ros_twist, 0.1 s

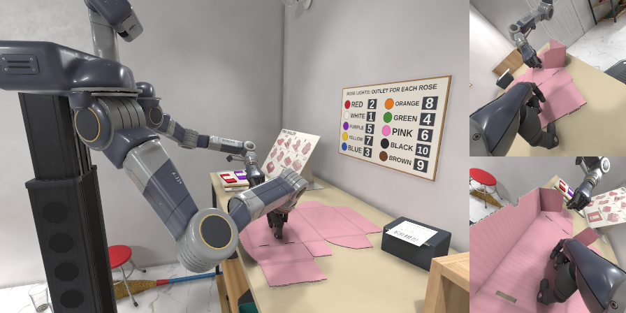R 489 -57 -1, 1 0 -100, 8 100 0, 29, tips 16 16 107, 16 78 107, 6 44 74, -10 40 66, -21 39 60. L 505 250 19, 0 -21 -98, 2 98 -21, 30, tips 16 -16 107, 16 -78 107, 6 -44 74, -10 -40 66, -21 -39 59. Base. Camera 229 -733 414, 19 96 -21, 98 -20 -2

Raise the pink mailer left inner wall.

right_twist: {linear: {x: 0.000, y: 0.000, z: 0.000}, angular: {x: 0.00, y: 0.00, z: 0.00}}
right_gripper: {position: 0.036}
right_thumb: {thumb_x: 0.010, thumb_y: 0.000, thumb_z: 0.000}
right_index: {index_x: -0.009, index_y: 0.009, index_z: 0.010}
right_middle: {middle_x: 0.000, middle_y: 0.000, middle_z: 0.000}
right_ring: {ring_x: 0.000, ring_y: 0.000, ring_z: 0.000}
right_little: {little_x: 0.000, little_y: 0.000, little_z: 0.000}
left_twist: {linear: {x: 0.000, y: 0.000, z: 0.000}, angular: {x: 0.00, y: 0.00, z: 0.00}}
left_gripper: {position: 0.030}
left_thumb: {thumb_x: 0.000, thumb_y: 0.000, thumb_z: 0.000}
left_index: {index_x: 0.000, index_y: 0.000, index_z: 0.000}
left_middle: {middle_x: 0.000, middle_y: 0.000, middle_z: 0.000}
left_ring: {ring_x: 0.000, ring_y: 0.000, ring_z: 0.000}
left_little: {little_x: 0.000, little_y: 0.000, little_z: 0.000}
cmd_vel: {linear: {x: 0.000, y: 0.000}, angular: {z: 0.00}}
